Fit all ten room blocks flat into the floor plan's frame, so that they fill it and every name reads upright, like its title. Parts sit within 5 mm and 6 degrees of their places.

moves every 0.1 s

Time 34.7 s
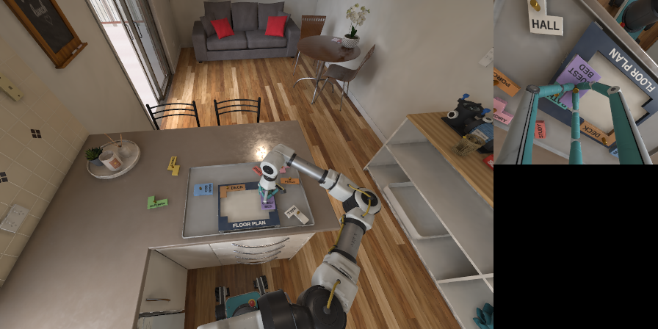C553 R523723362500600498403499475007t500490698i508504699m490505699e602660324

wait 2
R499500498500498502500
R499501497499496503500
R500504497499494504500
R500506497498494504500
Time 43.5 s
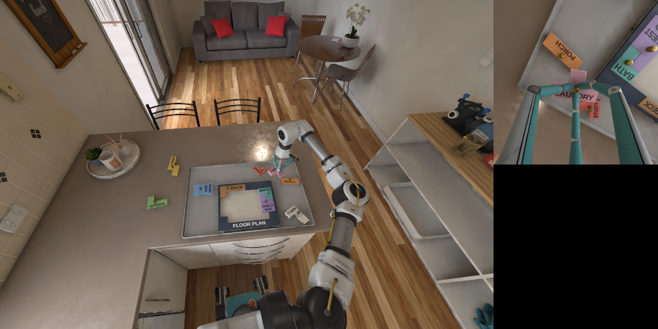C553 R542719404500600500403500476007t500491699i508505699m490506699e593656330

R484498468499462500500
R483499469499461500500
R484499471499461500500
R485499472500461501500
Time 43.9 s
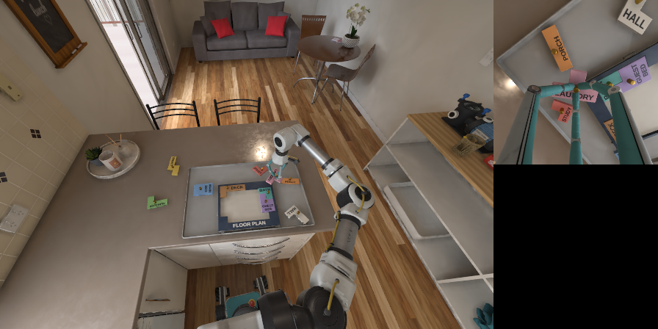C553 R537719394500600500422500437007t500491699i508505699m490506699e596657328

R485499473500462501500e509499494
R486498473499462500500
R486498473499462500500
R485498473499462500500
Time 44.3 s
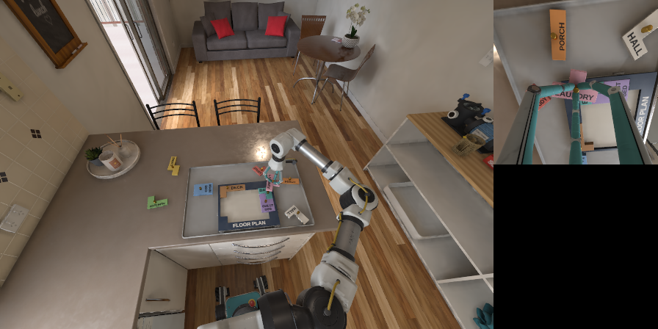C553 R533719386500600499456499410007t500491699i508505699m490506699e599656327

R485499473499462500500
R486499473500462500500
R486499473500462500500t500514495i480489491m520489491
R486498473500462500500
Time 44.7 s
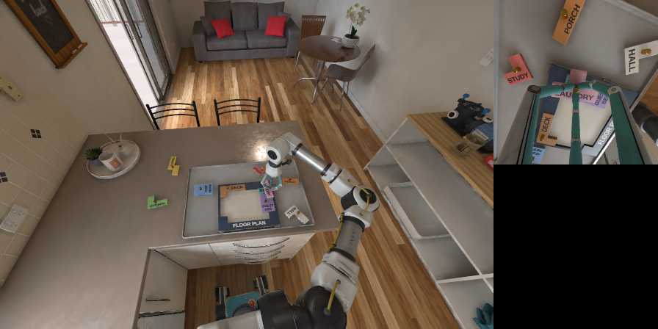C553 R529720377500600499497499400007t500491699i508505699m490506699e600657326

R485498473499462500500
R485498472499461500500
R484499472499461500500
R484499471499461500500
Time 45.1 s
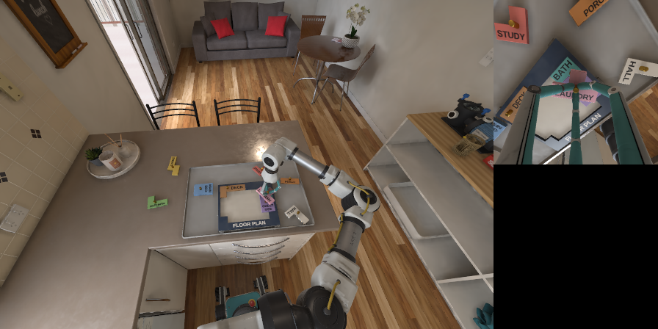C553 R524719369501600499540499408007t500491699i508505699m490506699e600658326

R484499470500462500500
R483498469500462500500e500498500
R482498467500462500500
R481498465499462500500
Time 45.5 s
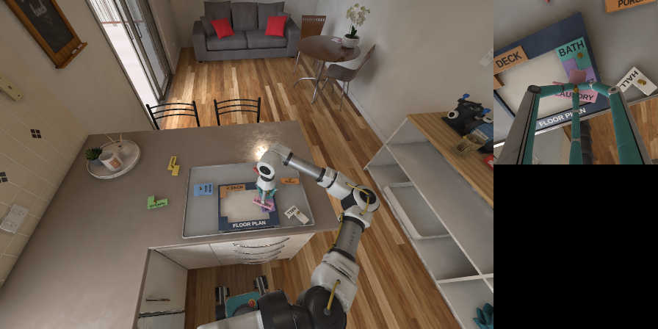C553 R519719359501600499575499434007t500491699i508505699m490506699e600657326

R480499463499463500500
R482501466499467500500
R485504471500474500500
R489507480500481500500
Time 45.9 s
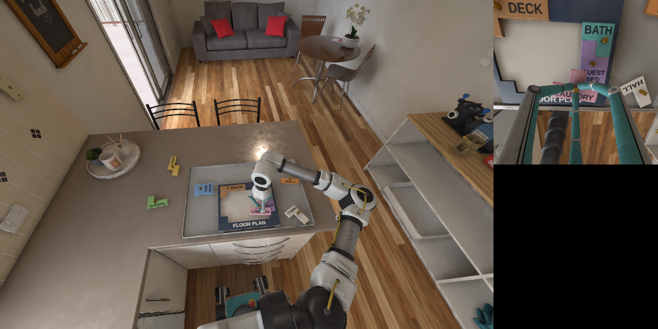C553 R514720348502600499594498467007t500491699i508505699m490506699e598658327

R494507489500489500500
R497505495
R499502498500498500500
hold
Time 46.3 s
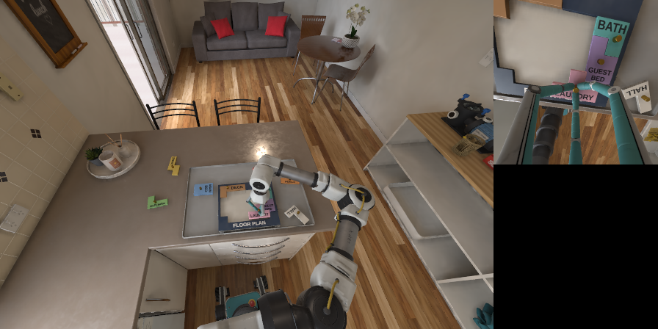C553 R512722346502600499597498476007t500491699i508505699m490506699e597659328

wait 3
R499499499
hold
R499500499
hold
hold
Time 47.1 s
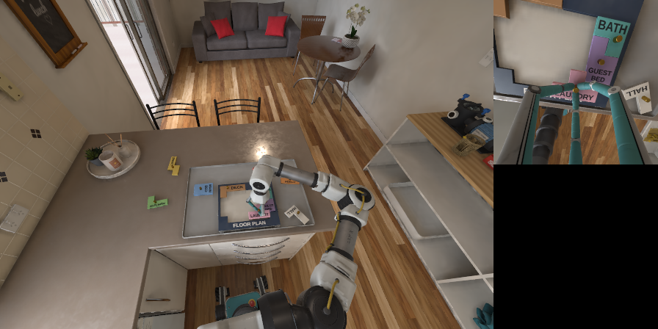C553 R513722346502600499597498477007t500491699i508505699m490506699e598659328

hold
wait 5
R499501500t500513496m521489490
R498504501501500499500
R498509501
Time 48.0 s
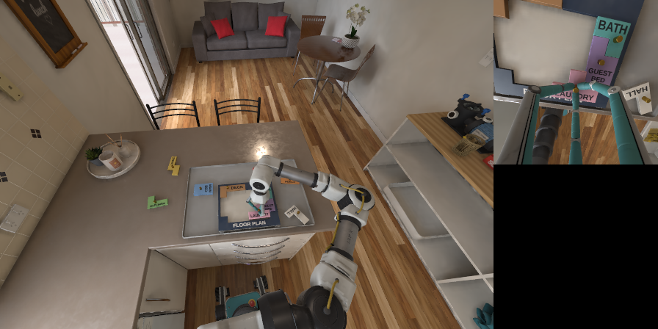C553 R512723346502600500597498477007t500491699i508505699m490506699e597659328

R498511501
R499510500
R499507499
R499506499
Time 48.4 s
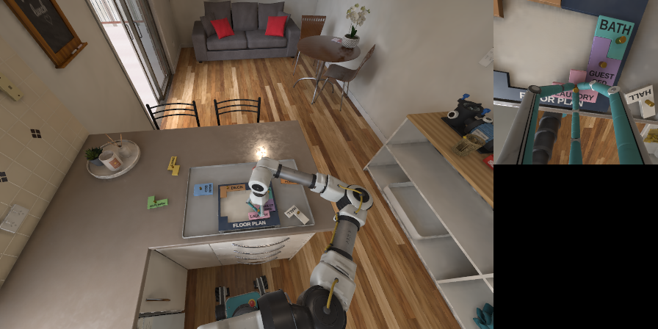C553 R512727347502600500597498477007t500491699i508505699m490506699e597660328

R499505498
R499505499
R499505499
R501503498
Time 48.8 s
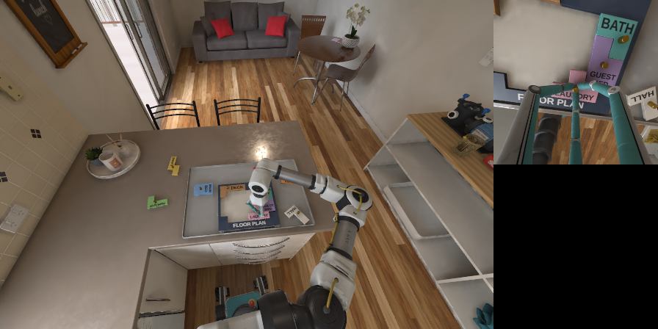C553 R512729347502600500597498477007t500491699i508505699m490506699e597661328

R502502497
R503501497
R502502497
hold
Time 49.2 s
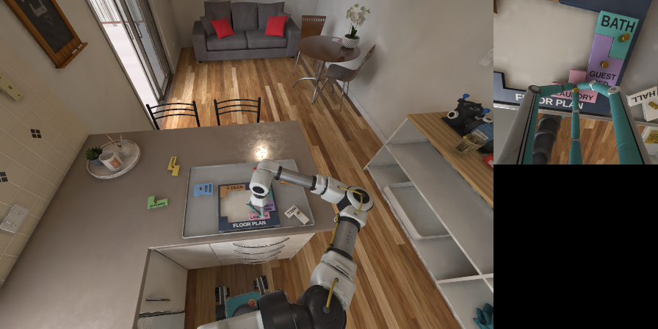C553 R513730346502600500597498477007t500490700i508505699m490505699e598662327

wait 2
R500499498t500511496i485493494m515492494
R500498498t500504499i495498498m505497498
R500497498t500499500i501500500m499500500
R500495499t500499500i501501500m499501500
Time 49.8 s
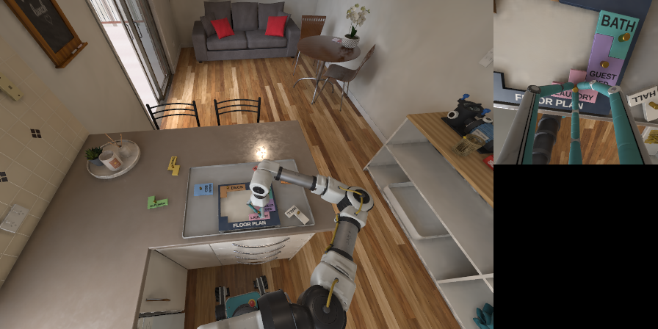C553 R513730346502600500597498477009t500489700i510505700m489505699e598662327

R500493499t500499500i501501500m499501500
R499490499t500499500i501501500m498501500
R499488499t500494500i505503500m495503500
R499486499t500492499i506504500m495504500
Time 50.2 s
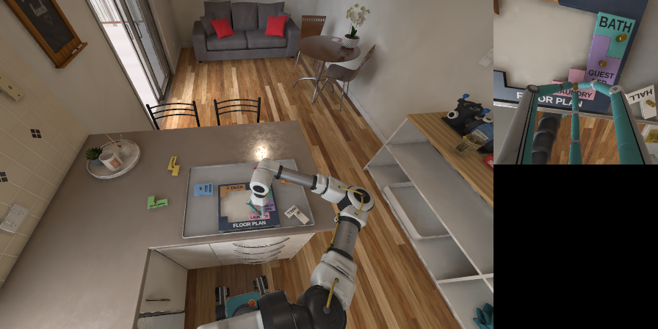C553 R513727346502600500597498477016t500485700i512506700m487507699e598661327

R503485503500502500500t500495499m497502500
R508486509500506500500
R521490522500515500500t500501500
R532494534500524500500e520495486
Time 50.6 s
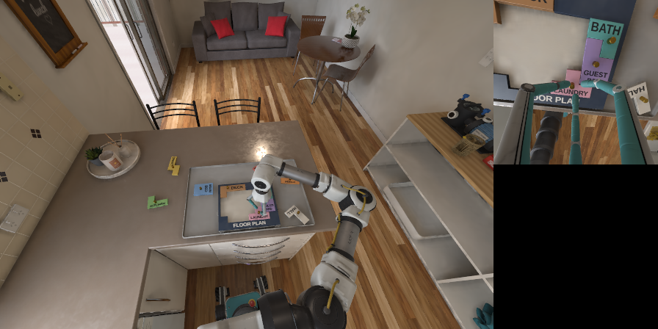C553 R516723349502600500596498471025t500481699i516509700m483509699e600659327

R541497544501533500500
R545498548501540501500
R545499548501543501500
R544499547501545500500
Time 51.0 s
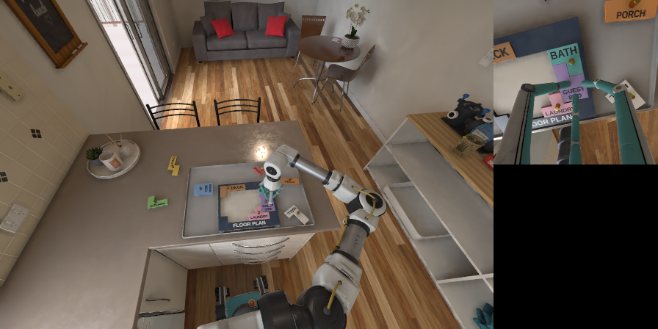C553 R529723364501600499576499435025t500481699i517509700m483509699e606659322

R542499546501545500500
R541499545501546500500
R543498546501546500500
R544498547501545500500
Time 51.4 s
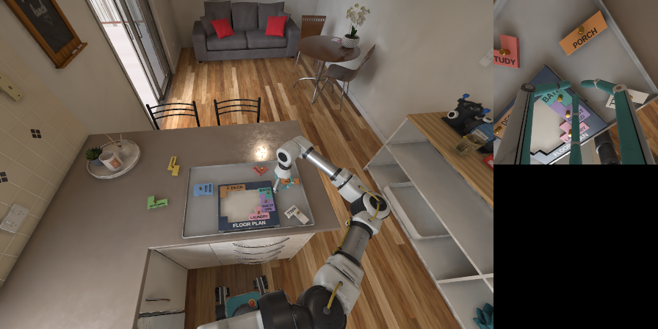C553 R543723380500600499534499406025t500481699i517509700m483509699e607659320

R544498547501541500500
R542499545502536500500
R535501537502528499500
R525504526501519499500
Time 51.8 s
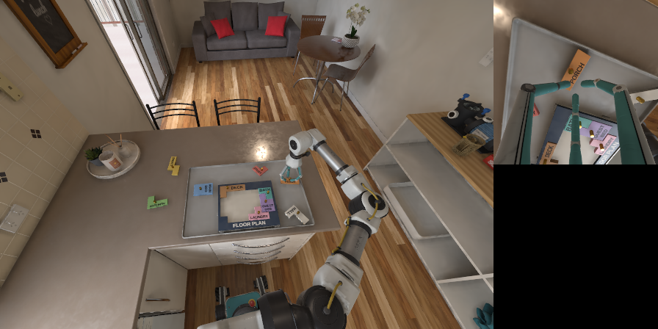C553 R557723395500600499492499400025t500481699i517509700m483509699e606659321

R513506514501511499500
R505506506
R501503501501503500500
R500501499501501500500
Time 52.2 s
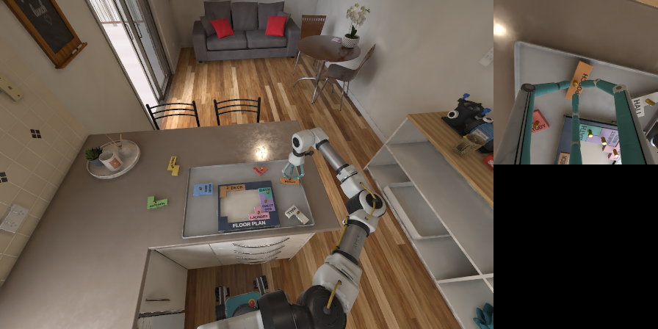C553 R560725399500600500482500402025t500481699i517509700m483509699e605659322

hold
hold
hold
R499502499
R499506500
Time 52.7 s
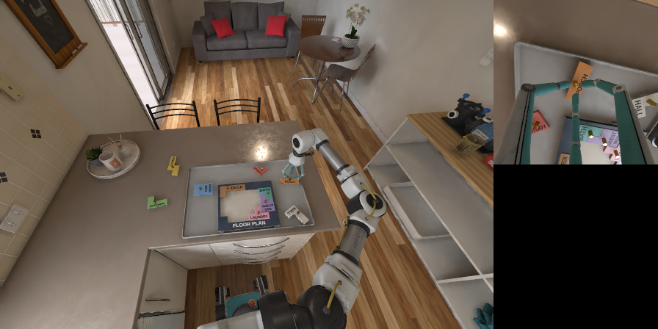C553 R560726399500600500481500402025t500481699i517509700m483509699e605660322

R499512500e498501502
R499515500e498503502
R499514499
R499510499
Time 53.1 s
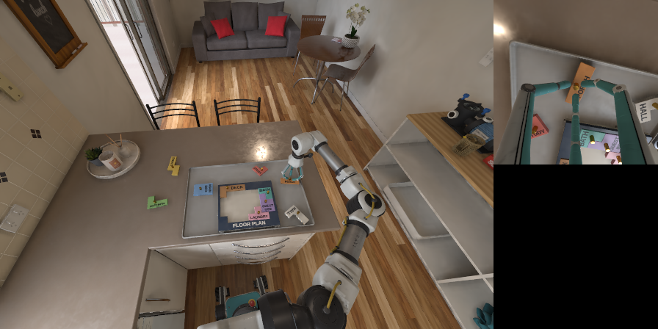C553 R560730400500600500481500402025t500481699i517509700m483509699e605660322

R499506499
hold
hold
hold
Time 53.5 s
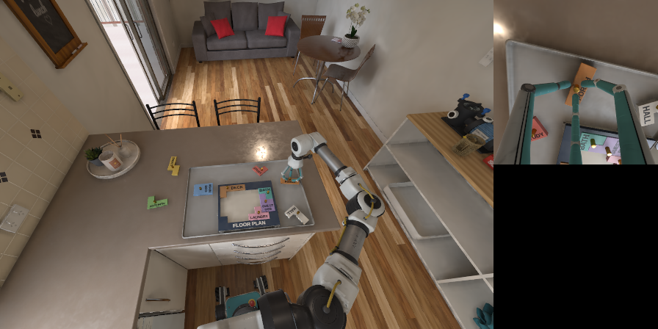C553 R560732400500600500481500402025t500481699i517509700m483509699e605661322

hold
Rt500505500i495497500m504498500
hold
Rt500505500i495497500m504498500
Rt500505500i495497500m504498500
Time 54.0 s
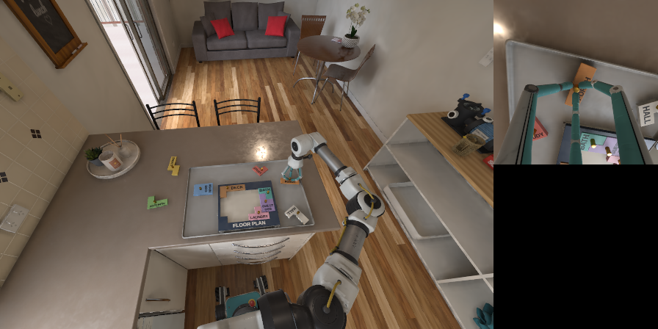C553 R560732400500600500481500402014t500487699i511506700m488507699e605661322

Rt500505500i495497500m504498500
Rt500505500i495497499m504498500
Rt500503499i495497498m504498499
Rt500508496i488493494m511494495
Rt500513494i481489491m518490491
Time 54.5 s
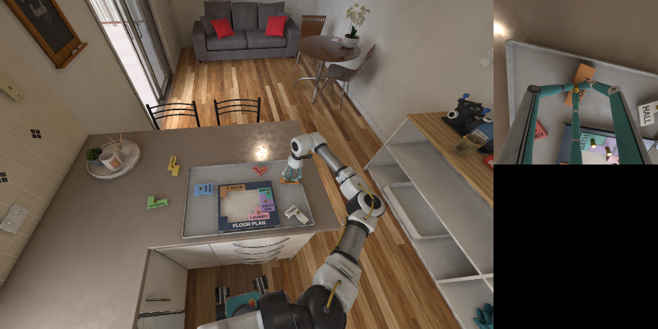C553 R560732400500600500481500402008t500490699i509505700m489506700e605661322

Rt500514494i480489491m519489491
R499496498m519490492
R499493498
R497483497
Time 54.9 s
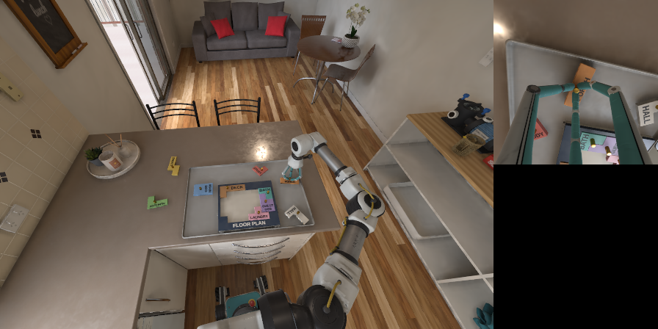C553 R560732400500600500481500402007t500491698i509505699m490505699e605661322

R494470494t500512496
R483464487
R469466475500499500500
R455476465500498500500
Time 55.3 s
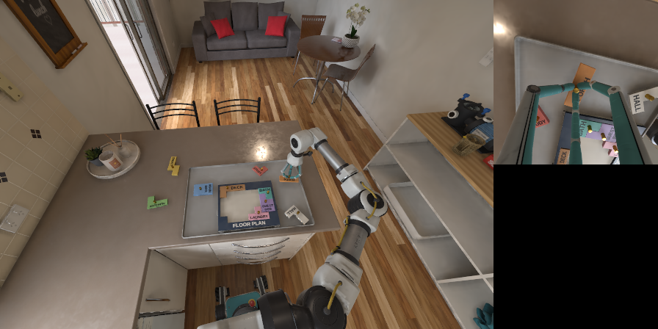C553 R556723397500600500482500402007t500491698i509505699m490505699e605658322

R448486460499497500500
R445494457499497500500
R444498457499497500500
R444499456499497500500
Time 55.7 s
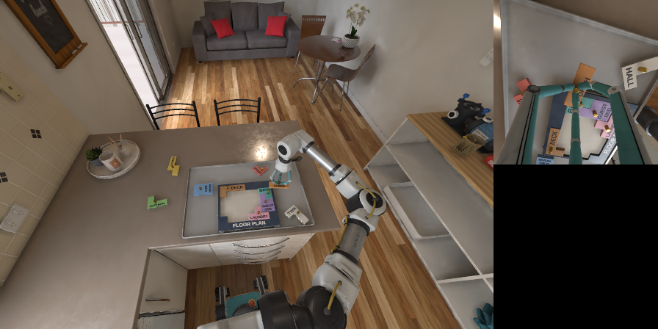C553 R539720383500600500485500401007t500491698i509505699m490505699e604657323

R444499456499496500500
R444499456499496500500e483500512
R444499457499496500500
R444498457499496500500
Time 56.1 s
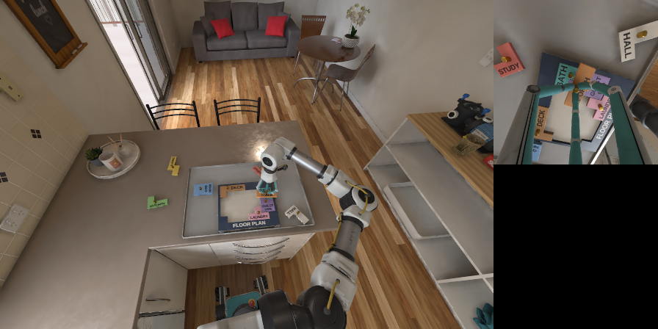C553 R521720369501600500489500401007t500491698i509505699m490505699e598658327

R444499456499496500500
R444499456499496500500
R444499456
R445498457499497500500
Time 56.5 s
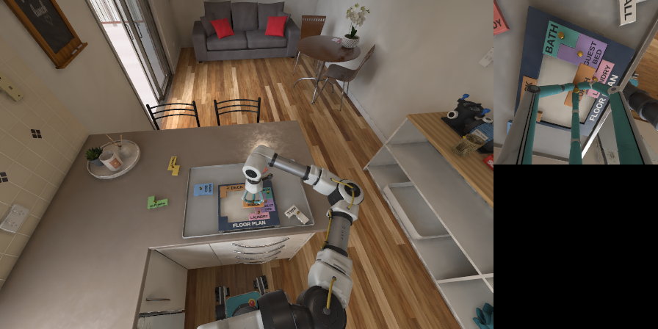C553 R504720356501600499493499400007t500491698i509505699m490505699e588658333

R448499459500497500500
R456501466i480490491m520491492
R468505474500498501500
R481507484
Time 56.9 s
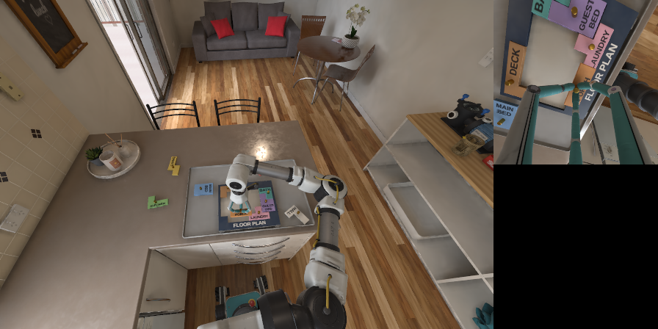C553 R489720344502600499496499400007t500491698i509505699m490506699e576659338

R491507492e497502501
R497505496
hold
hold
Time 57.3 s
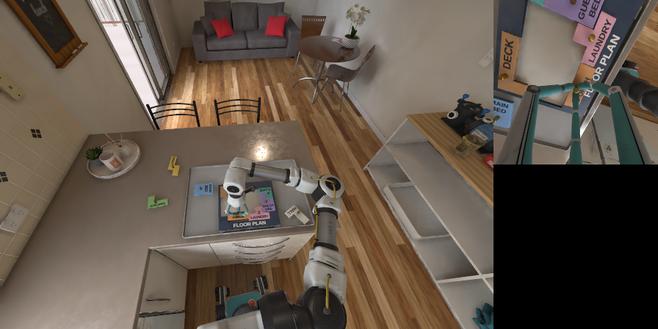C553 R487723342501600499497499400007t500491698i509505699m490506699e575659338

R499499499
hold
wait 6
R499502499498500499500
R498505500496500499500
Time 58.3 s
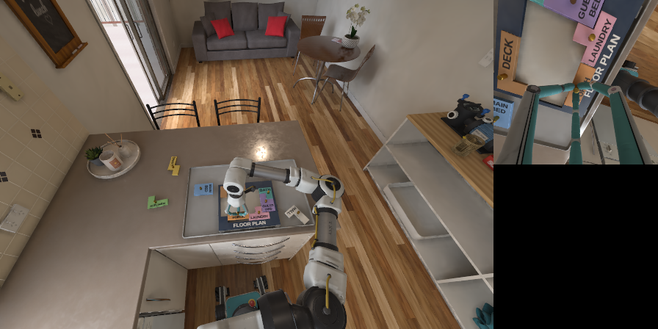C553 R487723342501600498497498400007t500491698i509505699m490506699e575659339

R498510500
R499513500497500500500i479491491m520490491
R499512499
R500509499
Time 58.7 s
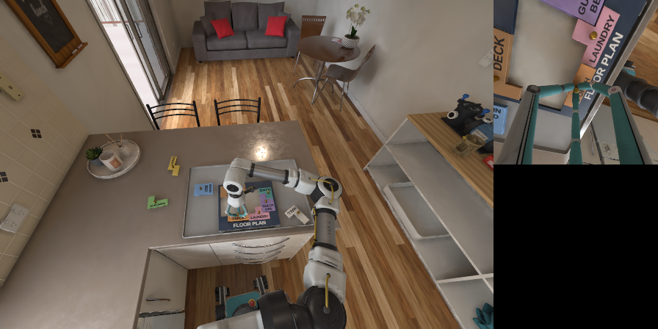C553 R487727342501600494497494400007t500491698i508505699m490506699e574662339

R499507499
R499506499
R499505499
R499504499
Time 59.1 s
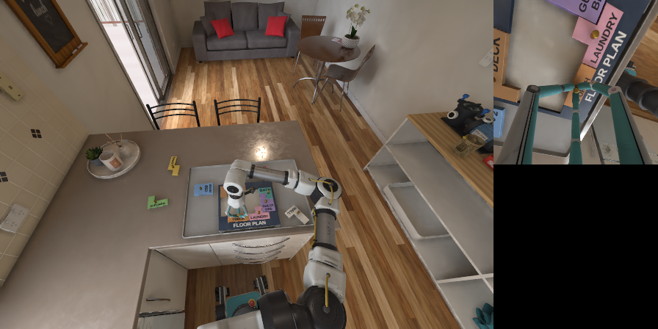C553 R487729342501600494497494400007t500491698i508505699m490506699e574663338

R500503498
R500502497
R500502496
R499502497
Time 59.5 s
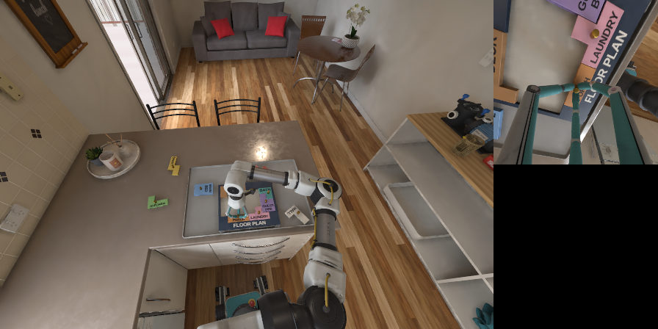C553 R487731342501600494497494400007t500491698i508505699m490506699e575664338

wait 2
R499499498t500508498i484493494m515492494
R499498498t500503499i495498498m505497498
R499497499t500499500i501500500m499500500
R499496499i501501500m499501500
R499493499t500499500i501501500m499501500
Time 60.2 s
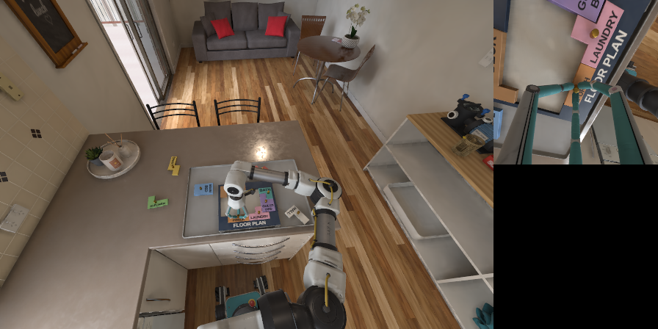C553 R487730341501600494497494400011t500489699i510506700m488506699e574664338

R499490499t500498500i501501500m499501500
R499487499t500494500i506504500m496503500
R500486498t500494500i506503500
R503485499500501500500
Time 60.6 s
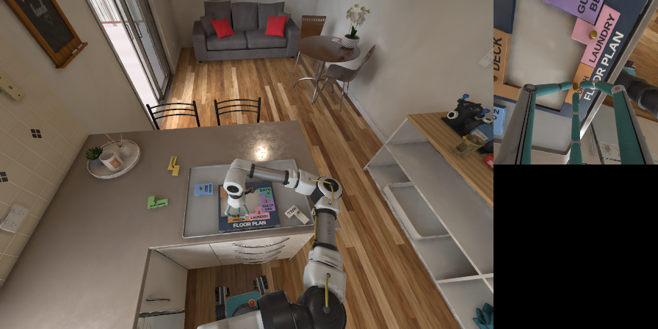C553 R487727342501600494497494400021t500484699i515509700m485509699e574662339

R510486499500502500500t500498501
R525489501501505500500
R542493502501509500500t500499500
R556496503501513500500
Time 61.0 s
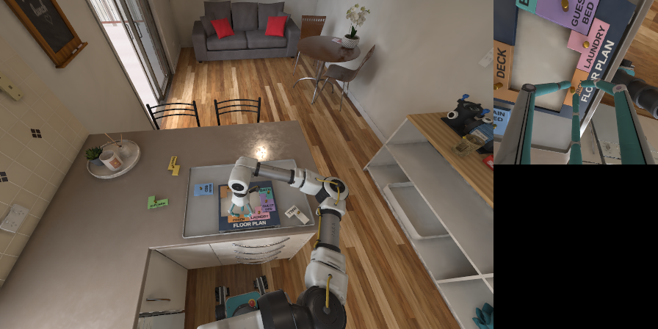C553 R494724342501600495492495400024t500482700i517509700m484510699e581661336

R563498503501515500500
R566498503501517500500
R566499503501519499500
R566499503501521499500
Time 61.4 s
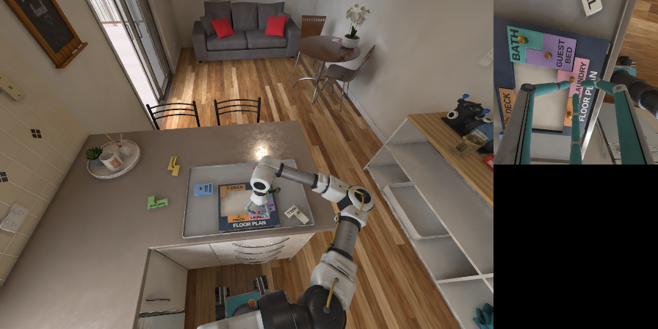C553 R514723344499600496474496404025t500481699i517509700m484510699e600661326

R566499503502521499500e554495454
R566498503502521499500
R566498503502520499500
R566498503501520499500
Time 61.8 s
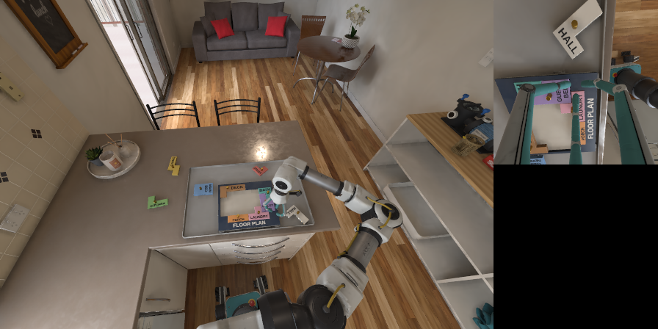C553 R536723346499600498452498412025t500481699i517509700m484510699e617660311

R565499503501518499500
R562499503501516499500
R556499502501513499500
R543502502501510499500
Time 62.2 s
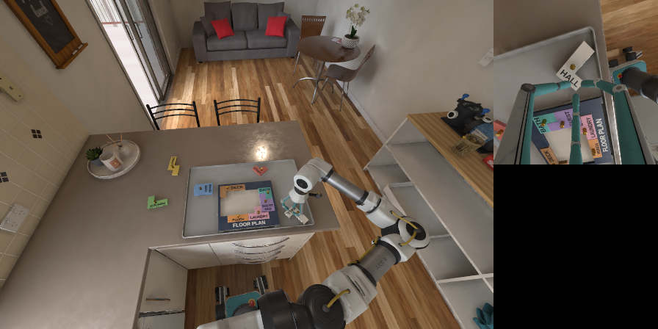C553 R556723348499600499436499423025t500481699i517509700m484510699e628659296

R529505501
R515506500500504499500
R506505500500502499500
R501503499
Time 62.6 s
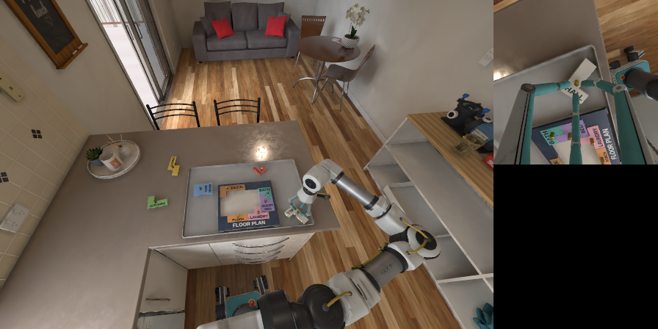C553 R564725349500600500432500427025t500481699i517509700m484510699e631659291

hold
hold
hold
R499503498
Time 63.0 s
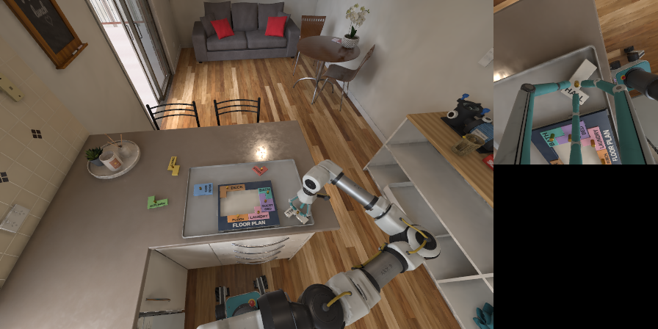C553 R564726349500600500431500427025t500481699i517509700m484510699e631659291

R500507497
R500513497
R500515498
R500514499
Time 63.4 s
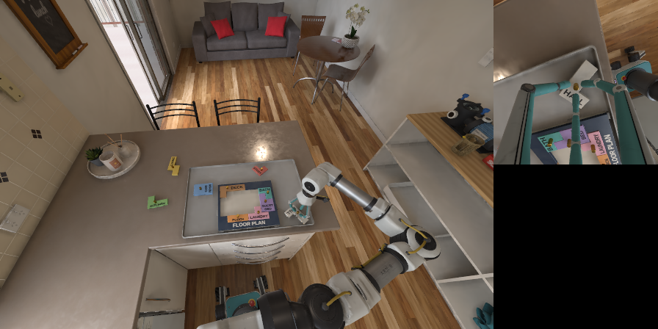C553 R564730348500600500431500427025t500481699i517509700m484510699e631659290

R499511499
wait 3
R499499499
hold
hold
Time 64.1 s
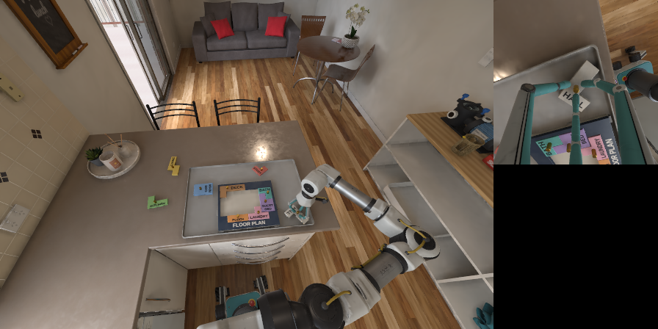C553 R564733348500600500431500427025t500481699i517509700m484510699e631660290

Rt500504500i495497499m504497500
hold
Rt500504500i495498500m504497500
Rt500504500i496498500m504498500
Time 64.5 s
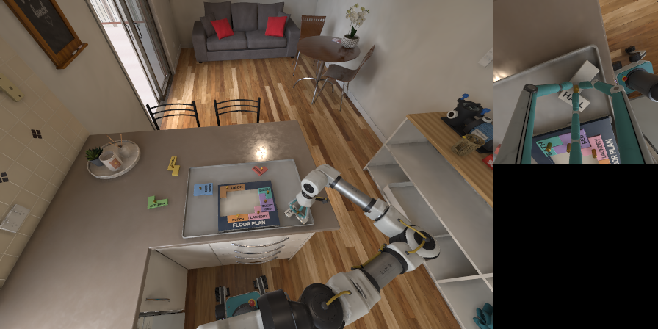C553 R564733348500600500431500427014t500486699i511507699m488507699e631660290

Rt500504500i496498500m504498500
Rt500504500i496497500m505498500
Rt500504501i500501500m500501500
Rt500502499i495498498m505497498
Rt500507497i488493495m512493495
Rt500512494i481488491m520488491
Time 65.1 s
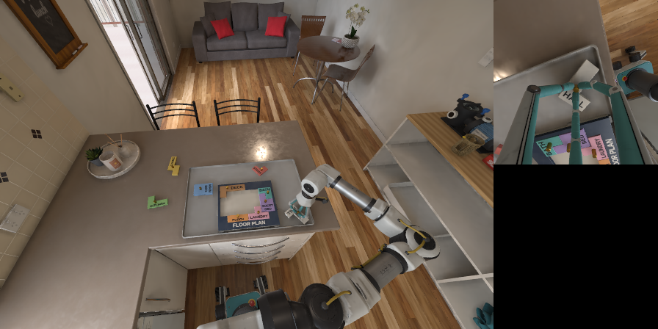C553 R564733348500600500431500427009t500490699i510505699m490505700e631660290

R499497499t500514494i480489491m520489491
R499492498t500513495
R496482499
R490468500
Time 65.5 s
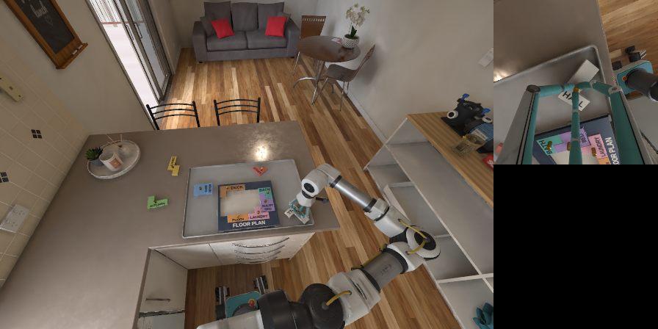C553 R564731348500600500431500427007t500491698i509505699m491505699e631660290

R478463501500493500500
R465468504500481500500e486495527
R456479505500469500500
R454489506500463500500
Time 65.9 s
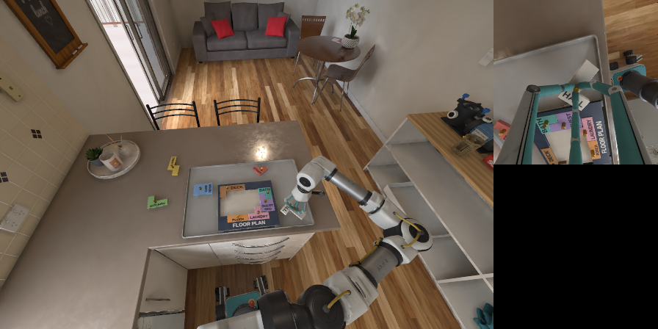C553 R555721349500600500444500417007t500491698i509505699m491505699e627658298

R457494505500461500500
R461497503500461500500
R463498503500461500500
R465499503500461500500i480491491m520490491
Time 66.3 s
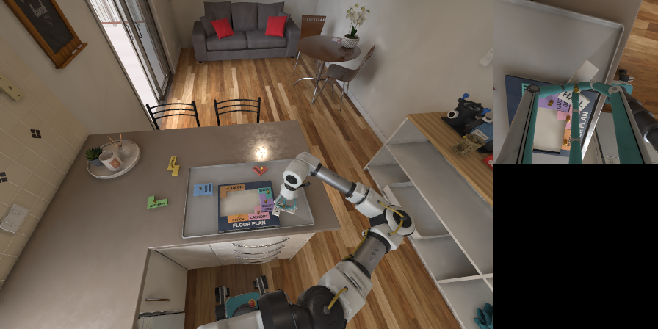C553 R542719350500600500485500401007t500491698i509505699m491505699e619658308

R466499503500461500500
R468498503500461500500e481499520
R468498503500461500500
R469498503501460500500
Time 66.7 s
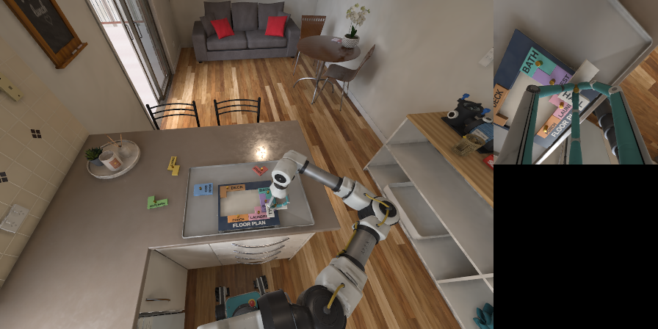C553 R532720352500600499529499404007t500491698i509505699m491505699e612659316

R468499503501460500500
R469499503501461500500
R468499503500461499500
R468499503500461499500
